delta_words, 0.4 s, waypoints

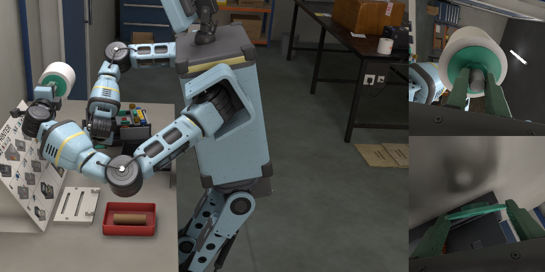R -368 903 1720, -26 68 69, -97 -20 -16, 79. L -448 588 1481, -5 -11 99, 0 -99 -11, 22. Base. Camera 959, 3 44 90, 100 -7 0

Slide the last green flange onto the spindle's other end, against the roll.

R left 4 up 8 near 14 tipnear 25 cw 6 tipleft 12 close 3 L right 1 up 2 away 1 tipaway 1 close 22
